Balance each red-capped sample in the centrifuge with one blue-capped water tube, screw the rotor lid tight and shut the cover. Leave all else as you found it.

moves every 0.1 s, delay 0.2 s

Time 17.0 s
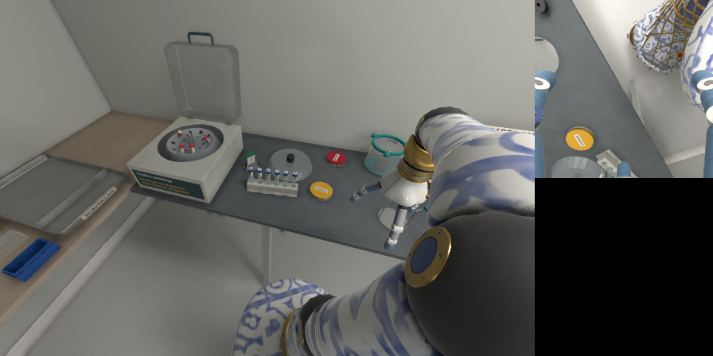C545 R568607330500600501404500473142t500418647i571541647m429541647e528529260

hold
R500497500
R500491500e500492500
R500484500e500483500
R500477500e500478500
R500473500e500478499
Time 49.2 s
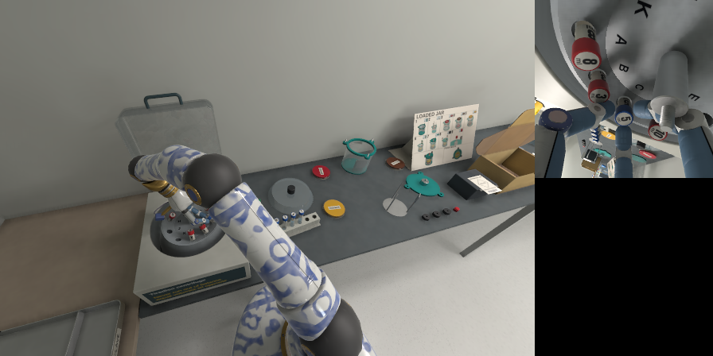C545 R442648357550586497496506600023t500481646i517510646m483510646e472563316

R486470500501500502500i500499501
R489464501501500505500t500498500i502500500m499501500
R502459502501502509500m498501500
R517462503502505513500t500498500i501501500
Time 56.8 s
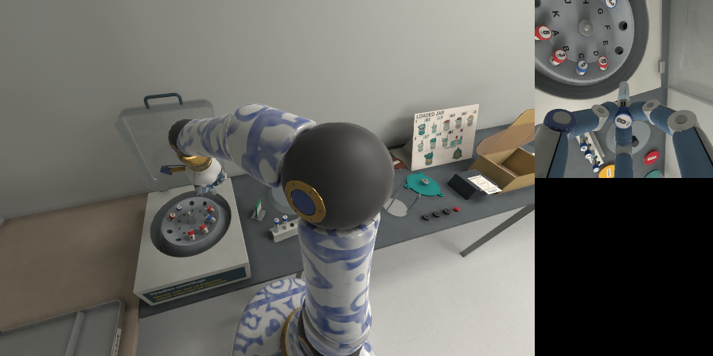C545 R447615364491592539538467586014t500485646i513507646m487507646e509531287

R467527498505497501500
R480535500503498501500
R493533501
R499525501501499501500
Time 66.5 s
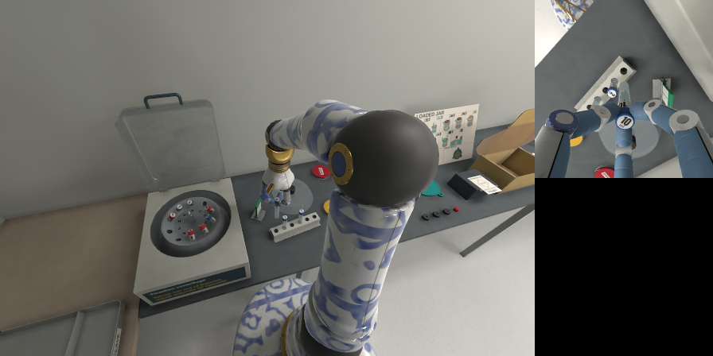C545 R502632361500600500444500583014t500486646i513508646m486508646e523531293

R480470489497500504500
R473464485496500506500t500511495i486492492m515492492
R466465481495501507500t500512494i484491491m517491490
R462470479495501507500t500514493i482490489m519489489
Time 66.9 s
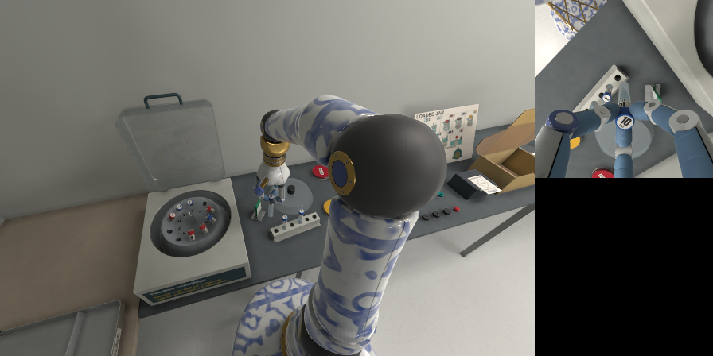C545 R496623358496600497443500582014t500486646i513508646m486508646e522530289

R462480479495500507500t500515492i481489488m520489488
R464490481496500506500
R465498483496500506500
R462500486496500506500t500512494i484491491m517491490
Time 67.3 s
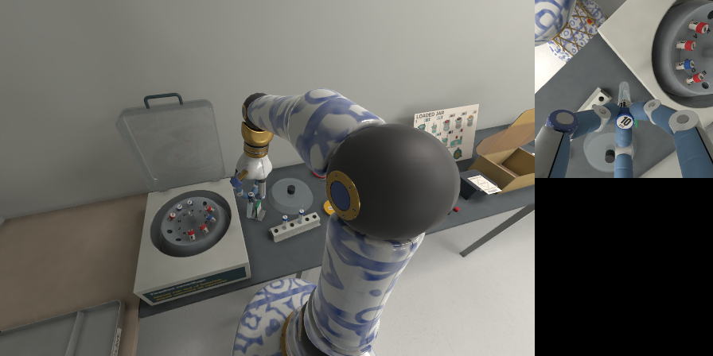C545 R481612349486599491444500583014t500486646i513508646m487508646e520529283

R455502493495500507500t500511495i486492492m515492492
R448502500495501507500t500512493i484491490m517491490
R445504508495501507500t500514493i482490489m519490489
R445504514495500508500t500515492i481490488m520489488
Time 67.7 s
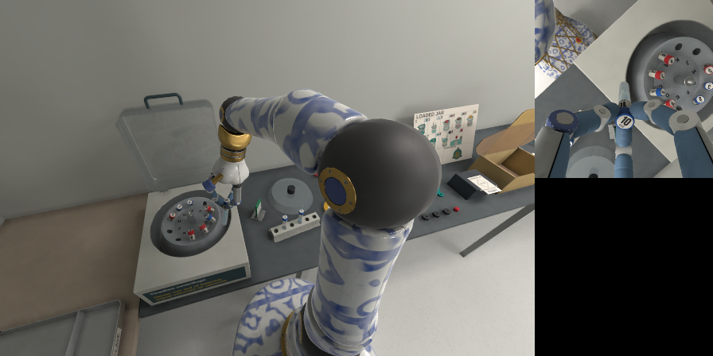C545 R463612345478596485444500583014t500486646i513508646m487508646e519529286

R446504517496500508500
R447505518496501508500
R449510516496501507500e484524542
R454517515497500506500
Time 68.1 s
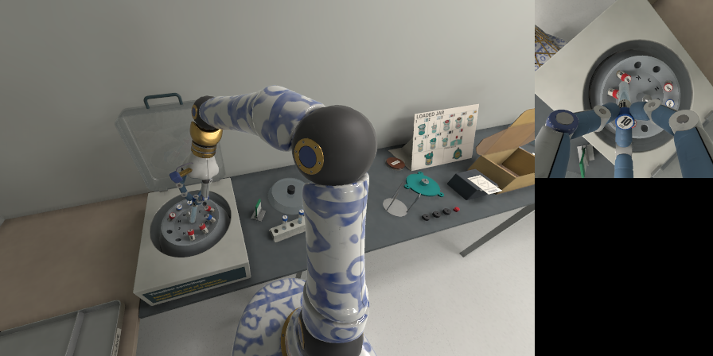C545 R440613349469593478444501583014t500486646i513508646m487508646e514535303

R466528511498500505500
R478536506499501504500
R490534502
R497527501
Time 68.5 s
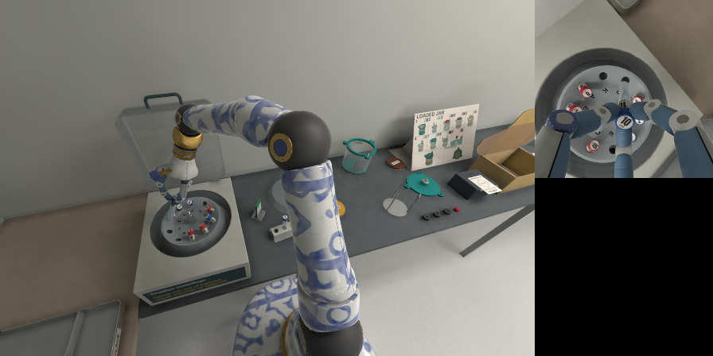C545 R424622354463589474444501583014t500486646i513508646m487508646e507545319

R501515501
Rt500510495i487493493m514493492
hold
R500499500
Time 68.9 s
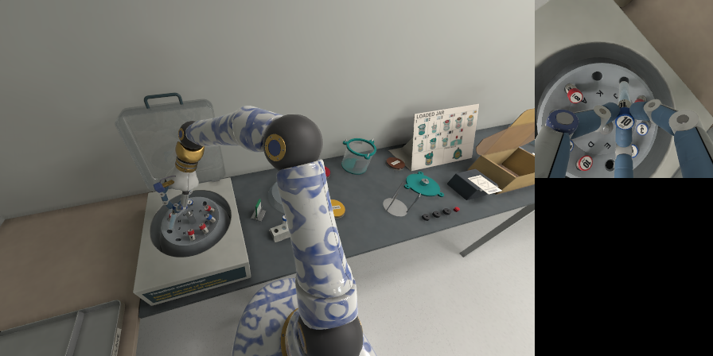C545 R422631355461588474445501583014t500486646i513508646m487508646e505548323

R500500499
R498503497501500501500
R495507495
R495509495
R495510496
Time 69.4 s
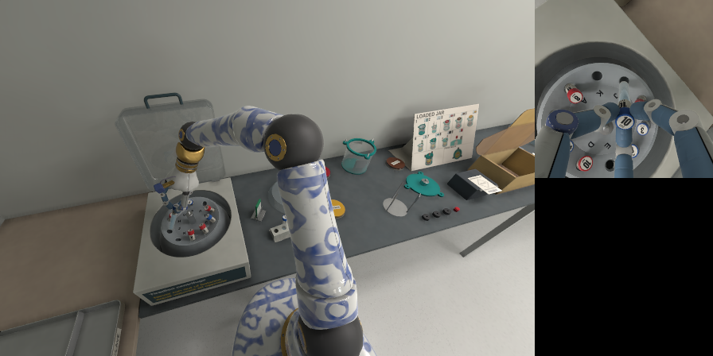C545 R421631354461588475445500584014t500486646i513508646m486508646e506548323

R496511497499500502500
R496514497
R495517496499500502500
R492520494499500502500
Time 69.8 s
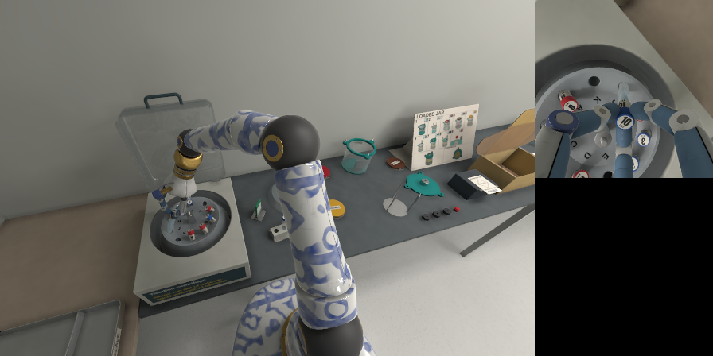C545 R419636353460588474445499584014t500486646i513508646m486508646e505549324

R491519494
R491518494
R493515495
R495511496t500507497i490494495m511494495
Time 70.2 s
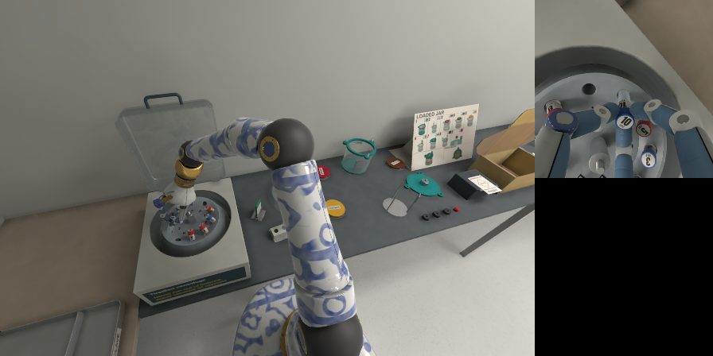C545 R416643351458587473445499584014t500486646i513508646m486508646e503553327

R497505498t500502499i496498498m504498498
R499501499t500499500i501500500m499500500
Rt500499500i501501500m499501500
Rt500499500i502501500m499501500
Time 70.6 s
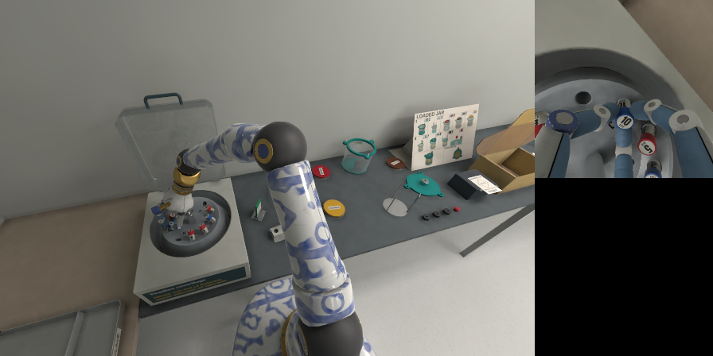C545 R414648349458587473445499584015t500486646i514508646m486508646e501555328

Rt500498500m499501500
Rt500497500i502501500m498502500
hold
Rt500498500
Rt500498500
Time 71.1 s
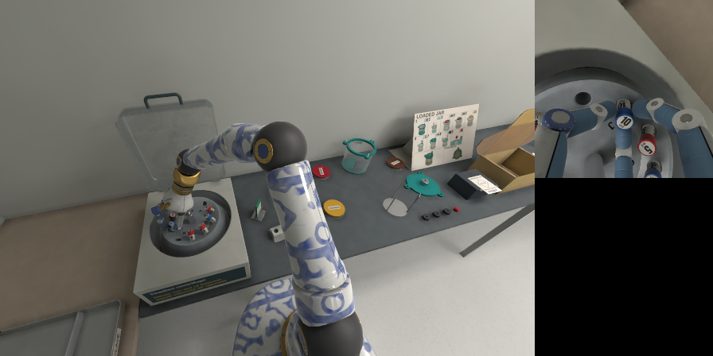C545 R414648349458587473445499584021t500482646i516510646m483510647e501555328

Ri501500500
hold
Rt500499500
hold
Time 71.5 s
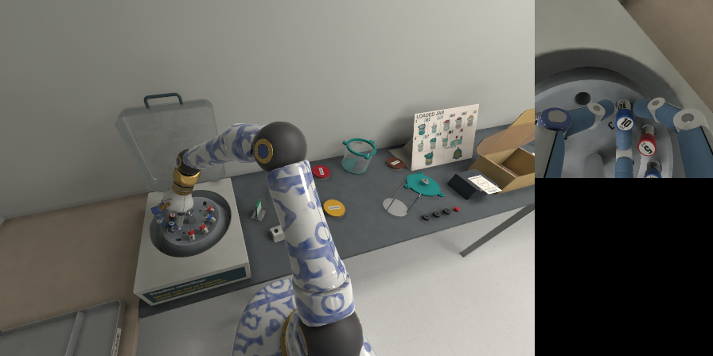C545 R414648349458587473445499584024t500480646i517510646m482511647e501555328

hold
R505491503
R509480506
R512469508501500498500m499500500
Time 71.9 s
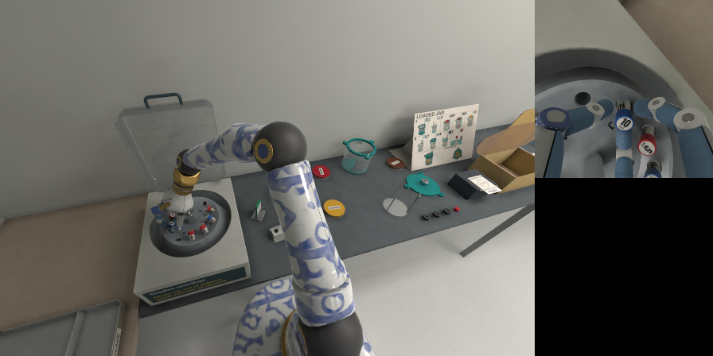C545 R414648349458587473445499584025t500479646i518510646m482511647e501555328

R512463508502500496500t500497500i503502500m497501500
R513459508505498493500t500492500i508505500m492504500
R517459510507494491500t500487500i512507500m488507500
R527474516508489493500t500486500i512507500m488507500
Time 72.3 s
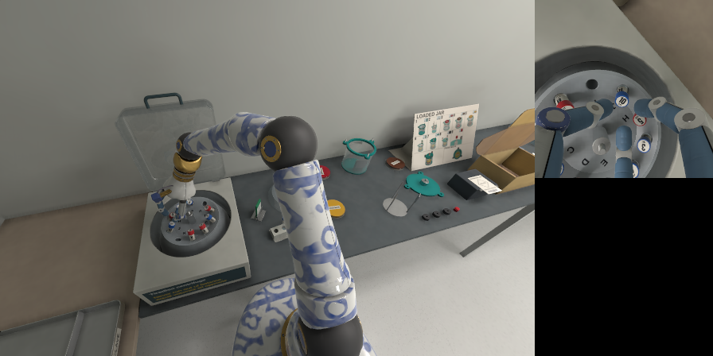C545 R419635352461589475445499584028t500478647i519511646m481511647e504549324

R536492522507485496500
R542503525506482498500
R543505524505482499500i502501500
R543505524505482499500
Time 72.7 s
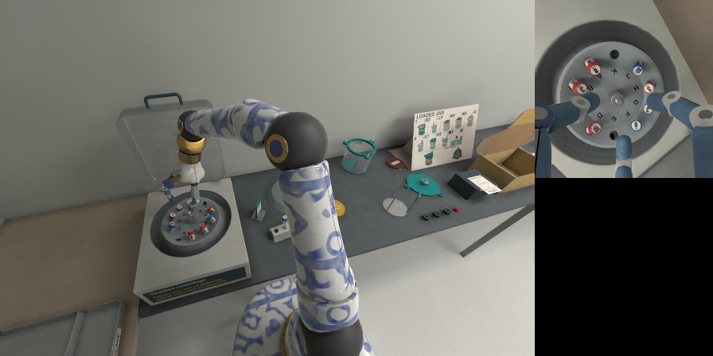C545 R431626360471594480432495573057t500463647i531518646m469518647e506545319

R543505525505482499500
R543505524505482499500
R542505524506482498500
R543504524506482498500e518504507
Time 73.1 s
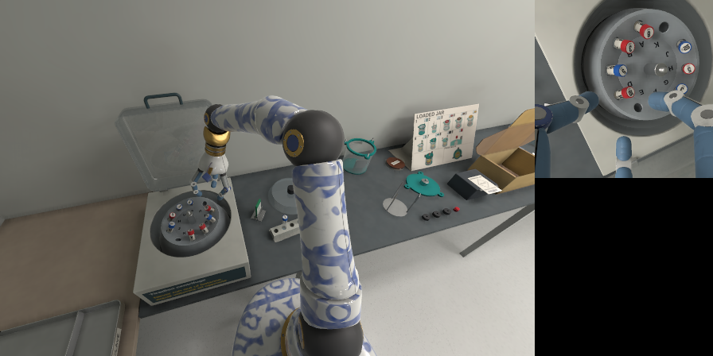C545 R449629370477595481415490552059t500462647i532519646m468519647e513546322

R542504524506482499500
R543505524505482499500
R542505523505482499500
R542505524506483499500
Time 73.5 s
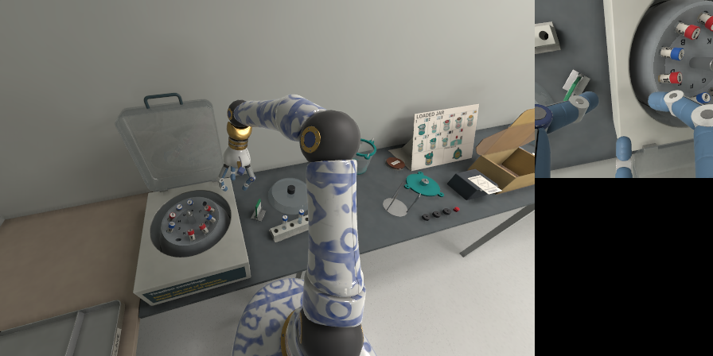C545 R467631380483597484405488527059t500462647i532519646m468519647e521548325

R543505524506482499500
R543507524506482498500
R541508523506482498500
R539511522505482499500
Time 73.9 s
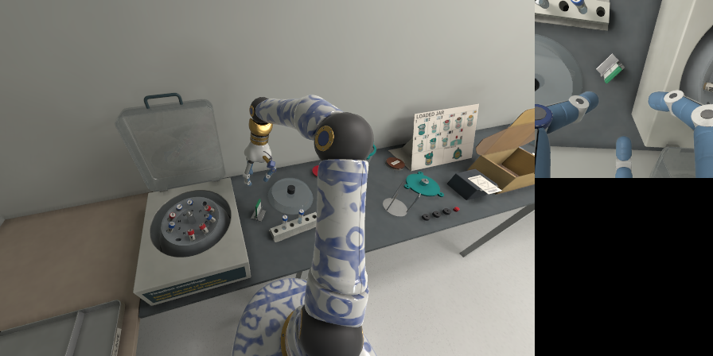C545 R485633390488599488401488501059t500462647i532519646m468519647e528550328

R538515521505482499500
R536519520505482498500
R534523519504482497500
R532527518504482497500
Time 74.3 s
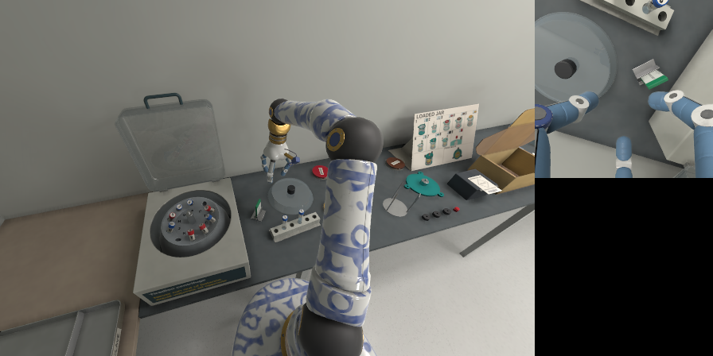C545 R502639400492599493404490474059t500462647i532519646m468519647e534554331

R530530517504482497500
R528532515504482497500
R525532514503484498500
R519527511502487498500
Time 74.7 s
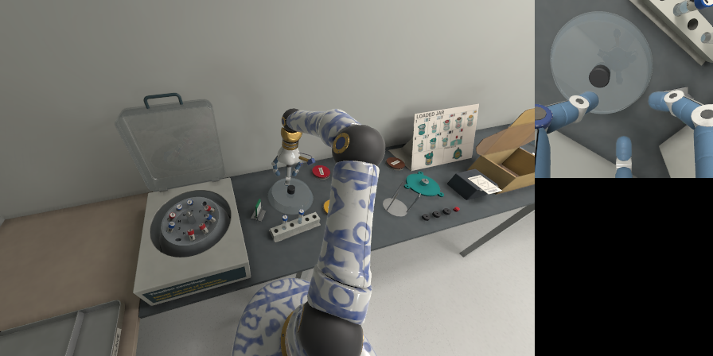C545 R515650407497600497414496450059t500462647i532519646m468519647e540561335

R512518507502491498500
R506509503
hold
hold
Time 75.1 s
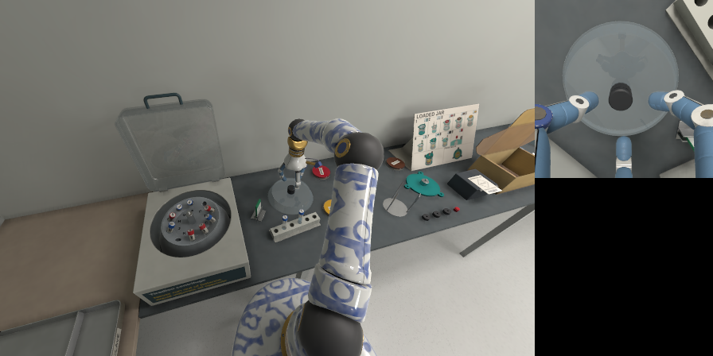C545 R522660411500600499423500436059t500462647i532519646m468519647e543567339

hold
R497510502
R495520503t500503500i498499500m503498500
R495525504t500505500i496498500m504498500
R497523503t500505500m504498500
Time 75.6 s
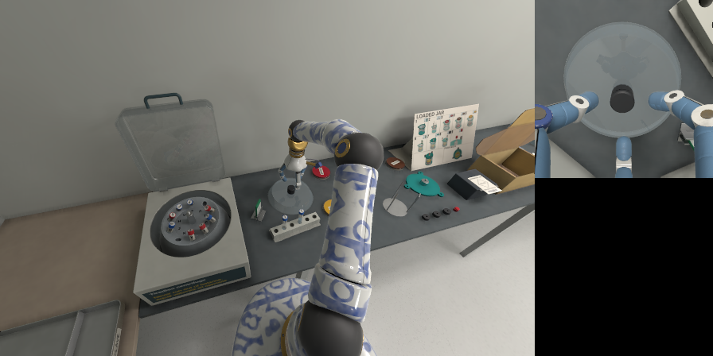C545 R522662412500600500423500436059t500462647i532519646m468519647e543568340

R498520501t500504499i495497499m505497499
R499517500t500510497i487492496m513492495e503509504
R500510499t500502499i498499499m503498499
Rt500498501i502501501m497502501
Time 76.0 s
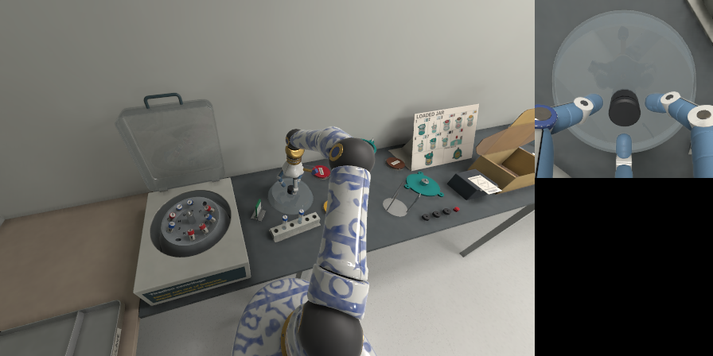C545 R521671413500600500423500436049t500467646i528516646m472516647e542574343

Ri506504503
Rt500500501i500500501m500500501
R500499500500499500500t500504501i497498501
Ri496497500m504498500
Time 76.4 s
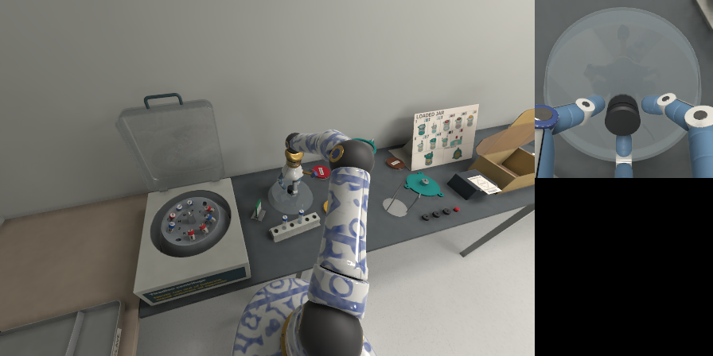C545 R521674413500600500423500436045t500469646i526515646m474515646e543575344

Rt500505500i496498500m504498500
R500500500t500506500i495497500
Rt500506500i495498500m504498501
Rt500506500i495497500m504498500
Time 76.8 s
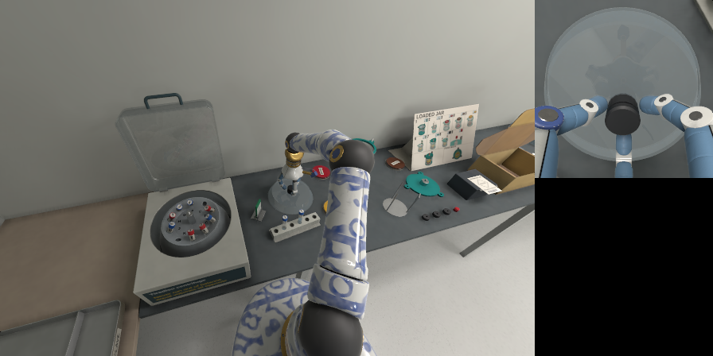C545 R521674413500600500424500435038t500473647i523513647m477513646e543575344

Rt500500499i500500499m504498500
Rt500499499m505497500
Rt500514494i484490492m514491493
Rt500526488i470482482m526484483
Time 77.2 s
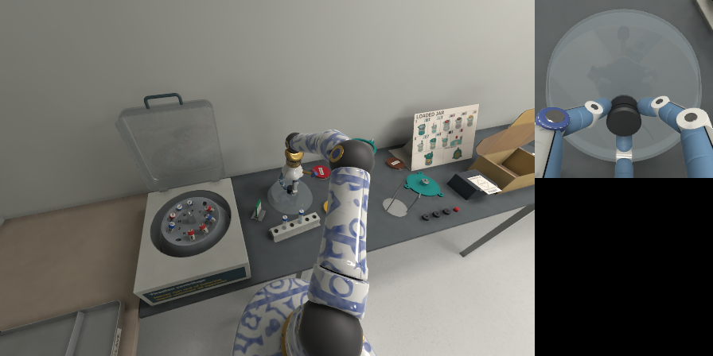C545 R521674413500600500424500435031t500476647i521513647m481512647e543575344

Rt500526487i470482481m526485481
R500498500
R500489500i472482482m526484482
R500477500
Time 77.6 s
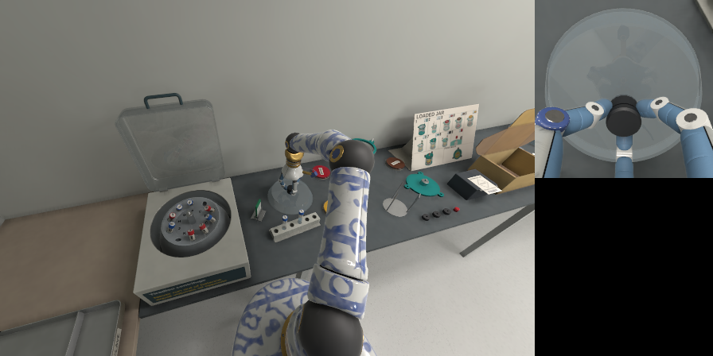C545 R521674413500600500424500435026t500478646i519512646m483511646e543575344

R500465500m525484483
R500458500t500526487i470481480m526483481
R500462500t500529484i467479476m529481477
R500472500t500531481i464477472m532479473
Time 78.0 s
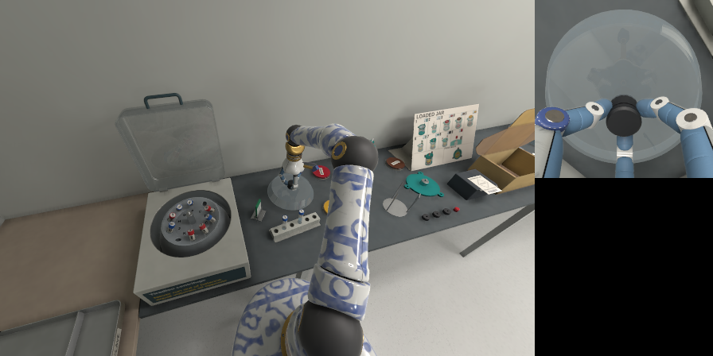C545 R521664413500600500424500435026t500478646i519512646m484511646e543571342

R500486500t500533480i463476470m534478471
R500495500
R500499500
hold
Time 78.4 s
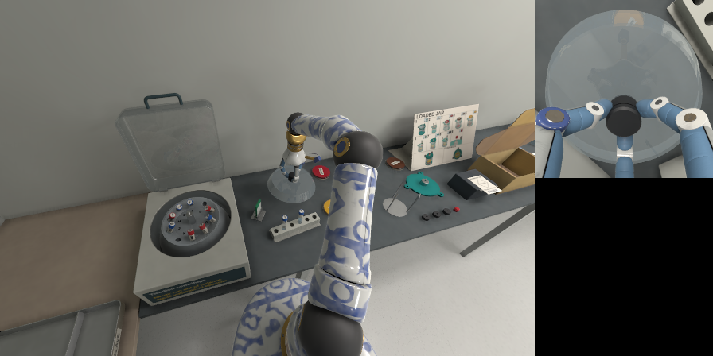C545 R521654413500600500424500435026t500479646i518512646m484511646e542566339

R499498499
R494491496500497500500
R488482493500493500500
R481471489500489500500
R475464486500486500500
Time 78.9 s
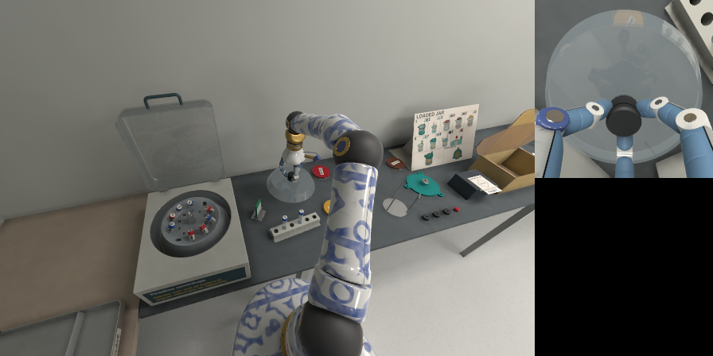C545 R519652412500600500426500433026t500479646i518512646m484511646e542565338

R472459484500484500500
R471458484500483500500
R471458483499483501500
R469458482499482501500
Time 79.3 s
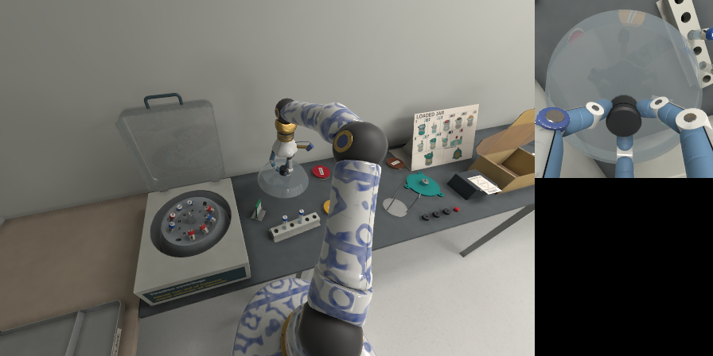C545 R509637406500600501441501419026t500479646i518512646m484511646e539558333

R468461481499482500500i464476471m533477472
R465466480500482500500e490490491
R461472478500482500500
R459477476499482500500
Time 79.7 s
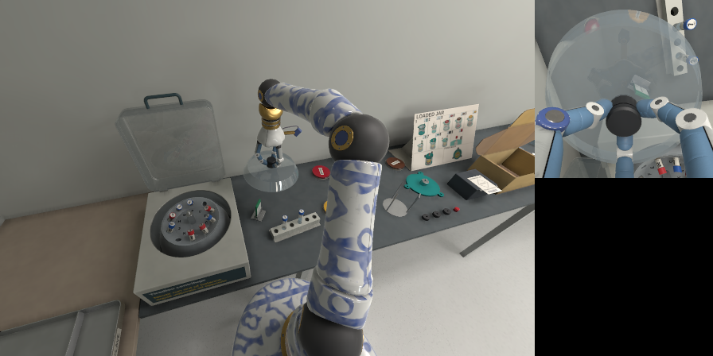C545 R496620398500600500464500407026t500479646i518512646m484511646e534551327

R456483474499482500500
R455489474499482501500
R454494473500482501500
R454498473500482500500
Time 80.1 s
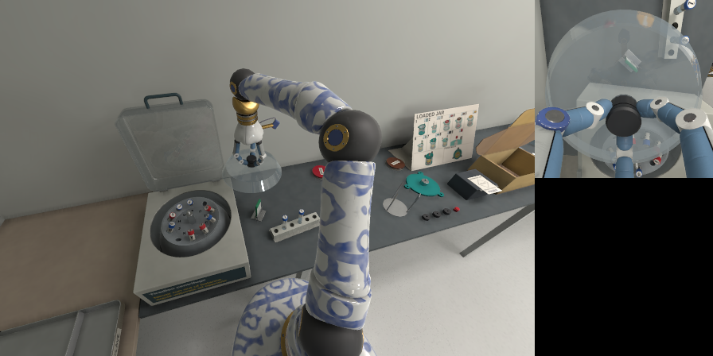C545 R478612388500600500490500401026t500479646i518512646m484510646e529547324

R453500473500483500500
R453500473499483500500
R453499473499483501500
R453500473500483501500i465475471
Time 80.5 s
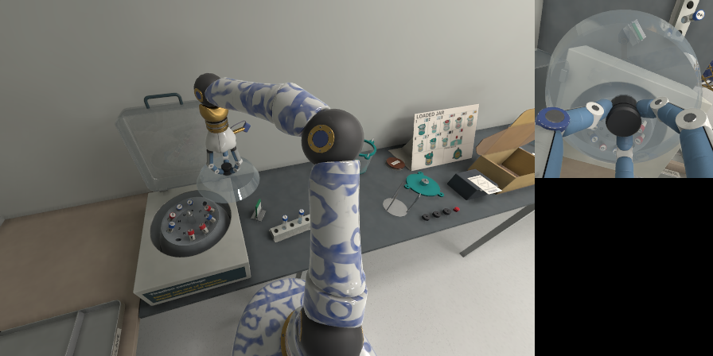C545 R459611377501600500515500401026t500479646i518512646m484510646e521546323

R454503473500482500500
R456507474500482500500
R460519477500483501500
R467530481500483501500
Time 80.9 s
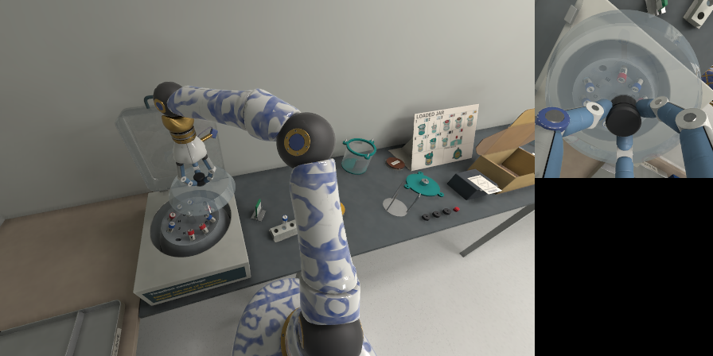C545 R439612365501600500540500408026t500478646i519511646m484510646e511549325

R479536487500483500500e490515513
R488535492500484500500e495515513
R496528497499488501500t501533480m532477472e500511510
R499519499499492501500
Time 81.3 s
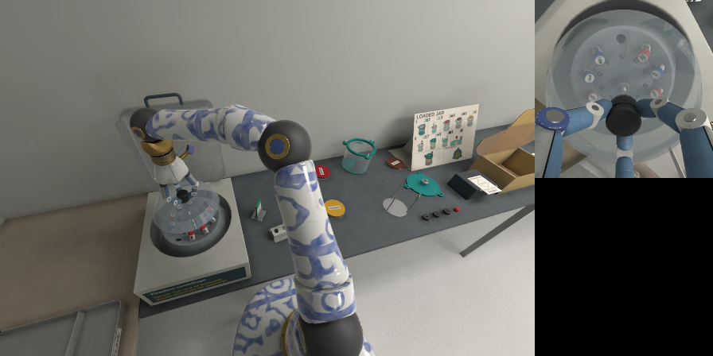C545 R427625358501600500561500421026t500478646i519511646m484510646e503554329

R501510500500495501500
hold
hold
hold
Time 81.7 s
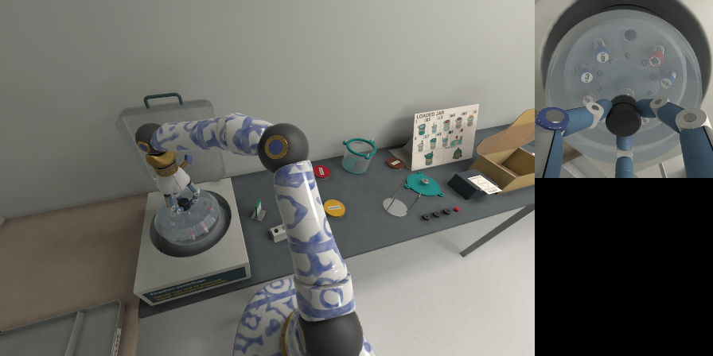C545 R427632358500600500569500428026t500478646i519511646m484510646e503558332

R501504499502500499500
R502509499503500499500
R501510499503500499500
R501509499
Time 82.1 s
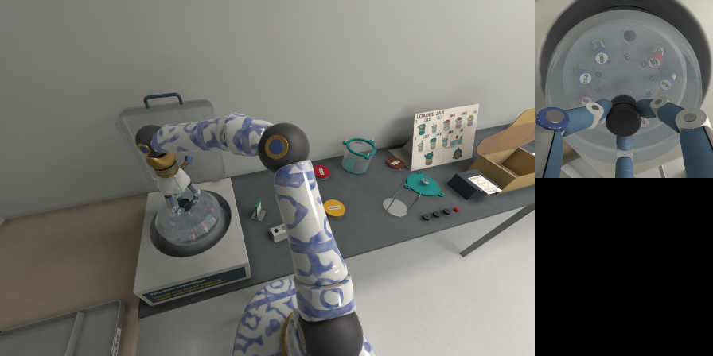C545 R427633358501600502569501428026t500478646i519511646m484510646e503557332

R500508499t501533480m531476473
R501508500
R501508500
R500508500
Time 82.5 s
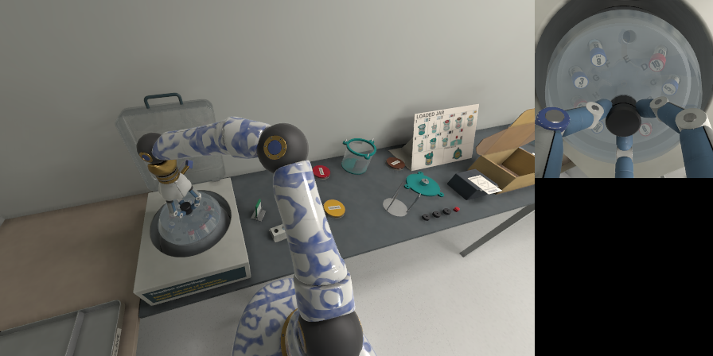C545 R427637358501600503569502428026t500478646i519511646m484510646e502557332

hold
hold
hold
R499501501498500501500
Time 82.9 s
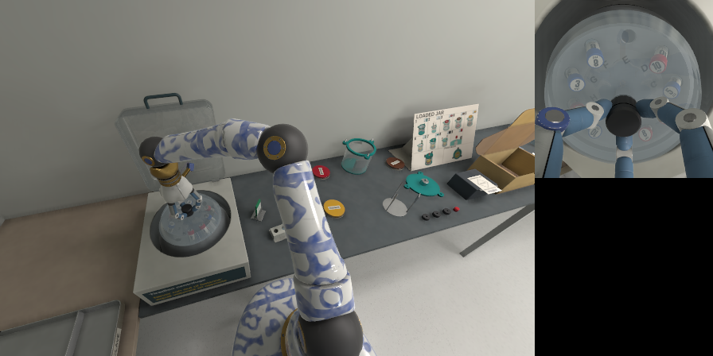C545 R427639358501600503569502428026t500479646i518511646m483510646e502558332

R499501501497500501500
R499501501497500501500
hold
hold
R499501500500522500500
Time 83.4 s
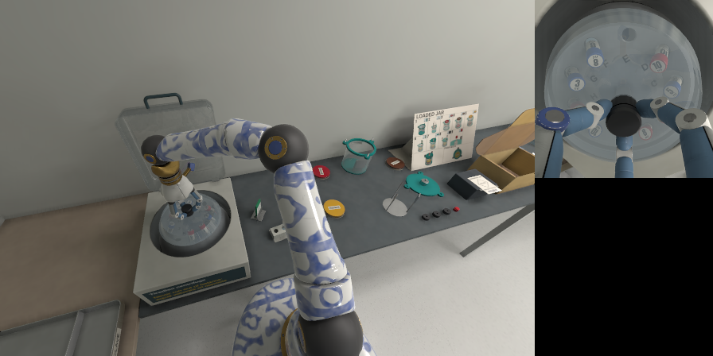C545 R427639358500600501569501428026t500479646i518512646m483510646e503559333

R499501501500544500500
R499501501500555500500
R499501501500555500500
R499501501500555500500
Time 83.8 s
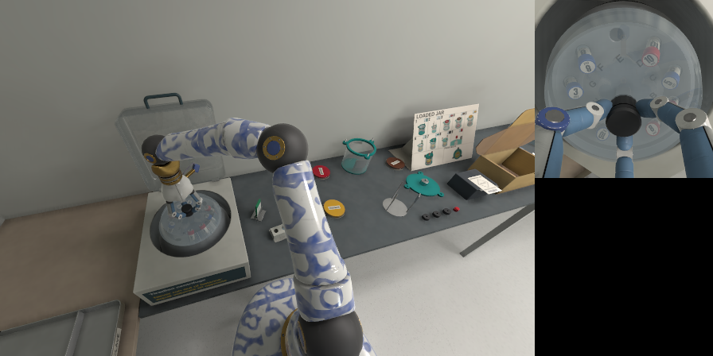C545 R427639358500600501545501411026t500479646i519511646m484510646e502557331

R499501501500555500500
R499501501500556501500
R500501501501555501500
R500501501501555500500t501533480m530476473
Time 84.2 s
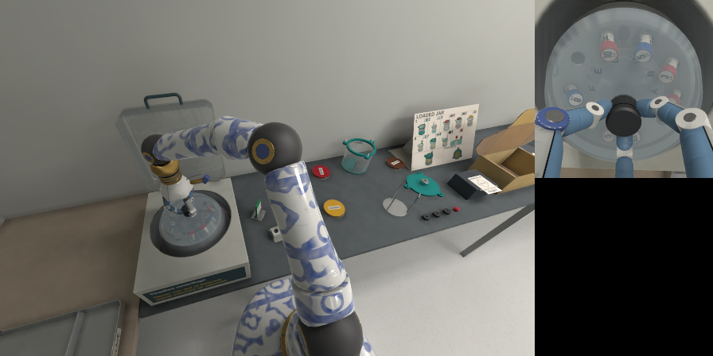C545 R427639358500600500469500405026t500479646i519511646m484510646e498554327

R500500501500555500500e493497493
R500500502500556501500
R500500501501555501500
R500500501501555500500
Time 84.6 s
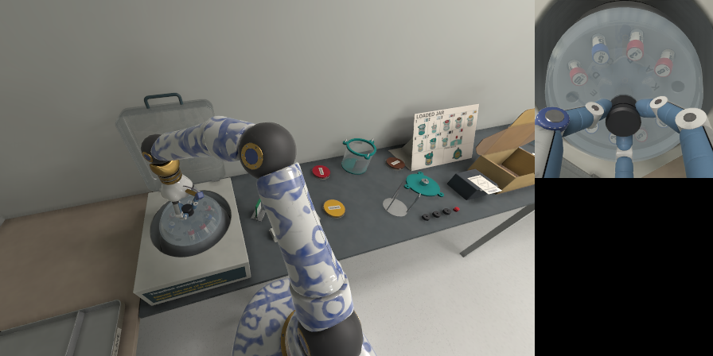C545 R427639358500600500411500455026t500478646i519511646m484510646e495551322

R500500501501555500500
R501500501501554500500
R501500501501554500500
R501500501501555500500
